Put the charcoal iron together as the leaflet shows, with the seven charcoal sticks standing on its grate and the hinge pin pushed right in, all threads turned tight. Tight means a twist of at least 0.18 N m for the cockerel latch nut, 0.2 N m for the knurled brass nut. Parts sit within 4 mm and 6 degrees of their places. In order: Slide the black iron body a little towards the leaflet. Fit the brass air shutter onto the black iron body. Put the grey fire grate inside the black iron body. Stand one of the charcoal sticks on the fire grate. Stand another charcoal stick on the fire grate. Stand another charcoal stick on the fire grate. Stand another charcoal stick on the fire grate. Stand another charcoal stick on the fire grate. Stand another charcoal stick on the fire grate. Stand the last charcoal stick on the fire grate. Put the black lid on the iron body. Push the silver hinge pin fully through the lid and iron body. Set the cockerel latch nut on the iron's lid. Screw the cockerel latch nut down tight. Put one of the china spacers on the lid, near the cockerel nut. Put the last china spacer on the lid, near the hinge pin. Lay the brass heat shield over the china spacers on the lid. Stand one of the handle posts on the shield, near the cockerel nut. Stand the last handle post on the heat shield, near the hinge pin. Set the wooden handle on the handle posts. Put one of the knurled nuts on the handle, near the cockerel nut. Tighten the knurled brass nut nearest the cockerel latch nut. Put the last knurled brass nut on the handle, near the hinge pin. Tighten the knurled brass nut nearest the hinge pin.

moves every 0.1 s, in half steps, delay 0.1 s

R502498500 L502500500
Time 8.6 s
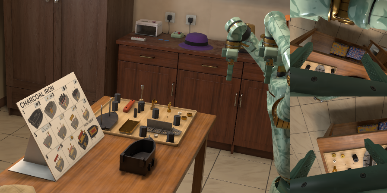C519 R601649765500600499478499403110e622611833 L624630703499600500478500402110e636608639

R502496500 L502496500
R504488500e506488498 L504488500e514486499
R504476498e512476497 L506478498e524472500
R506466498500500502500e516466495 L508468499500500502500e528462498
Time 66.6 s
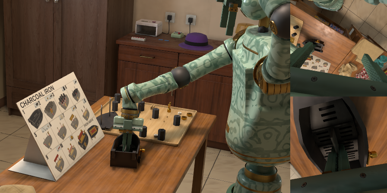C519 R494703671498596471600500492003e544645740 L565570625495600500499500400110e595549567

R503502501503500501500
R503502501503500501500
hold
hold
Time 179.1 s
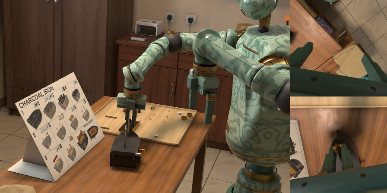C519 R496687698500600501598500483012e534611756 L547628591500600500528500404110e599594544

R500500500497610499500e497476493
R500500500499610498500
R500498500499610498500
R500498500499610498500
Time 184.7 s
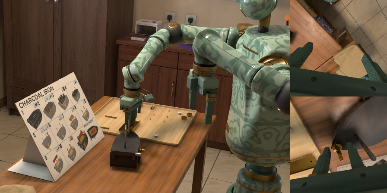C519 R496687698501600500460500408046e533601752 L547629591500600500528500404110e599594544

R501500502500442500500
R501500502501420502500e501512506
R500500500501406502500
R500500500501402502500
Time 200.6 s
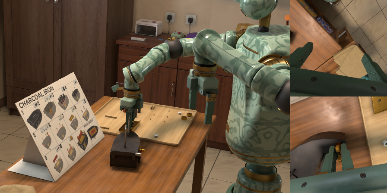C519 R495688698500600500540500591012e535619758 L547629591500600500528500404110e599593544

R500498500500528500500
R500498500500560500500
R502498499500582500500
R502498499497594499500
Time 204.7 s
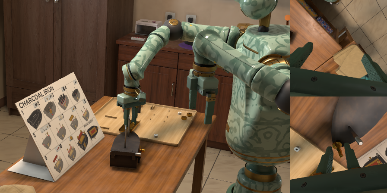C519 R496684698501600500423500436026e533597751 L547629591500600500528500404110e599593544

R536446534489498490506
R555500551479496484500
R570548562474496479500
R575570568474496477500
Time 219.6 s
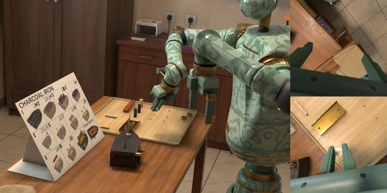C519 R518678726466588533569500572016e543611780 L547628591500600500528500404110e599594544

R458478407499426503500e493532477
R460478406498426501500
R460480406498426501500
R461480405499424503500
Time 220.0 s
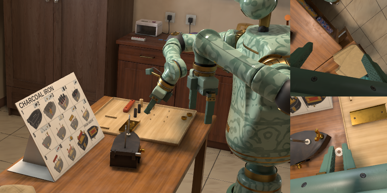C519 R510674706454588511521499598016e540616773 L547628591500600500528500404110e599593544

R461478405499424503500
R464478406496426502500
R466478405496426502500
R467478407499426503500
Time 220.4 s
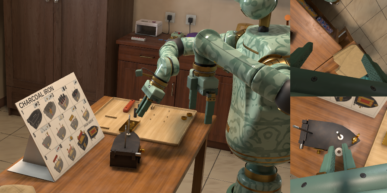C519 R502670685456588485467499594016e538619767 L547629591500600500528500404110e599593544

R467478412499428503500
R470480419496434502500
R477486438496450502500
R485490460498468501500
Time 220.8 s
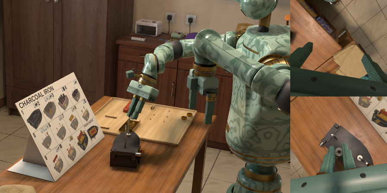C519 R496666667468588465425499566016e536620757 L547629591500600500528500404110e599593544

R493494481498484501500
hold
hold
hold
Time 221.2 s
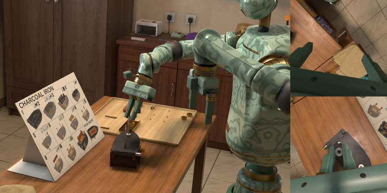C519 R495665663472588461418499558016e535620753 L547629591500600500528500404110e599593544

R499500498
R494504492
R488506484501500497500
R484508481
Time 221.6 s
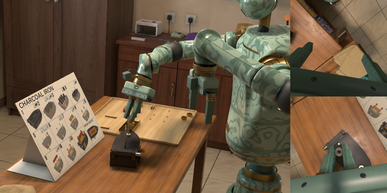C519 R494666662472588461418500558016e535621752 L547628591500600500528500404110e599593544

R485508483
R493510490
R497510499
R501510502
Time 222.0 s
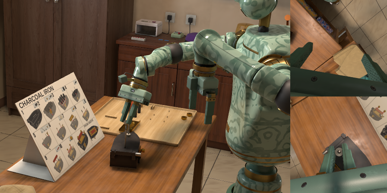C519 R491668659473588461418500558016e535621747 L547629591500600500528500404110e599593544

R500510500
R502514499
R500518500
R501524502
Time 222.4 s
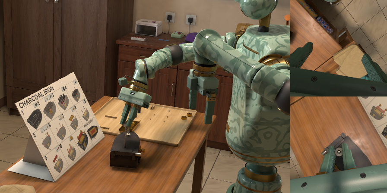C519 R491671659473588461418500558016e535623747 L547629591500600500528500404110e599593544

R501530502
R501536502
R500536500
R500536500
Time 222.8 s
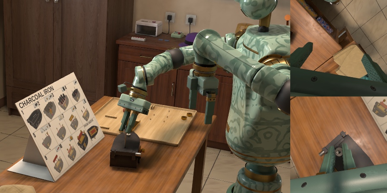C519 R491677659473588461418501558016e536627747 L547629591500600500528500404110e599593544

R501536502
R501536502
R499536503
R498534501
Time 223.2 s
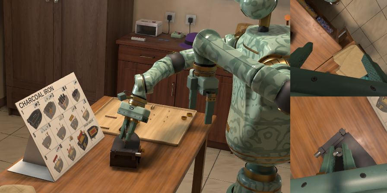C519 R491685659473588461418501558016e537631746 L547629591500600500528500404110e599593544

R499532503
R501526502
R501518502
R500510500
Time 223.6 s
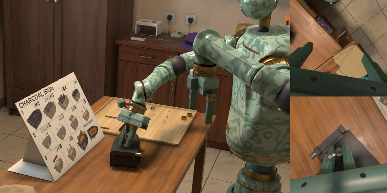C519 R491692659473588461418501558016e539634745 L547629591500600500528500404110e599593544

hold
hold
hold
R500500500
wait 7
R500500500500500500513
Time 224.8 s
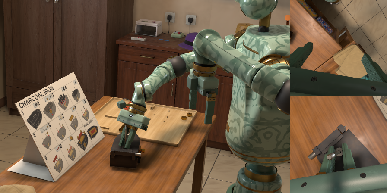C519 R491692658473588461418501558016e539635745 L547628591500600500528500404110e599593544

hold
hold
hold
R502494499
R502476499
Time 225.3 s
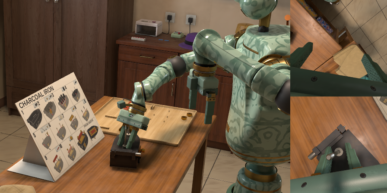C519 R491692659473588461418501558029e539635745 L547628591500600500528500404110e599593544

R500450500
R501416502
R501388502
R500374504500504500500
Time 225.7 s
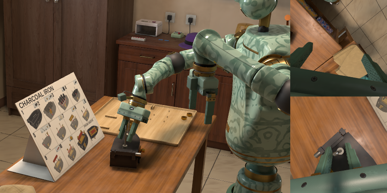C519 R491682659473588461418500558029e537630746 L547629591500600500528500404110e599593544

R500382513501512497500
R500420542503536492500
R502464568506560488540
R499498582505572487500
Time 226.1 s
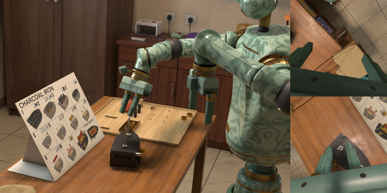C519 R491659663470589466426501568029e534616750 L547629591500600500528500404110e599593544

R499514587505574487500
R501522586507574486500
R503522585507574486500
R506524586502574486500
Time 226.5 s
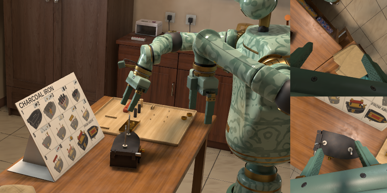C519 R491661680465593487471503596069e534610757 L547629591500600500528500404110e599593544

R506524586500574487500
R506524586499574485500
R505522584498576486500e508480530
R506520582496574487500e508482531
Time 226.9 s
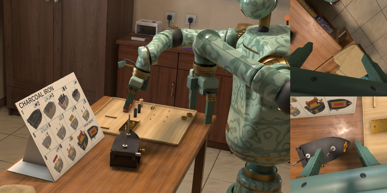C519 R492665698472596504525503597069e535607763 L547628591500600500528500404110e599593544

R507520579494574487500
R509522578492574488500
R507522579490574489500
R506520577489572492500
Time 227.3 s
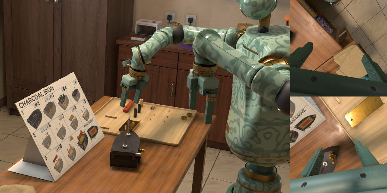C519 R493670715485598512572502569069e538604771 L547628591500600500528500404110e599594544

R506520577490572494500
R505520575488572494500
R504522573487572495500
R504528573488572497500
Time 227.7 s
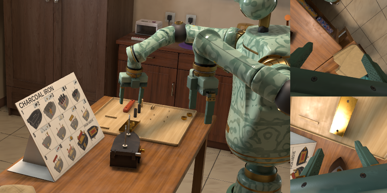C519 R494675732496600509598502521069e543605781 L547629591500600500528500404110e599594544

R504542569488568497500
R503572547490546498500
R500592524496524500500
R500582509e497536490
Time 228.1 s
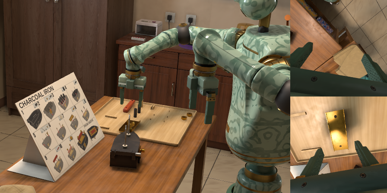C519 R495685745501600501597500475069e549610790 L547628591500600500528500404110e599594544

R501554502500502500500
R502524499
hold
R500500500
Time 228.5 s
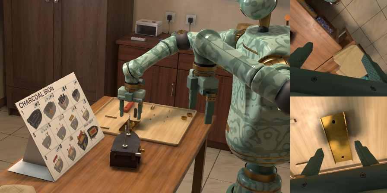C519 R495698746501600500595499470069e548616788 L547629591500600500528500404110e599594544

hold
R500502500
R499512498
R500526496500498500500
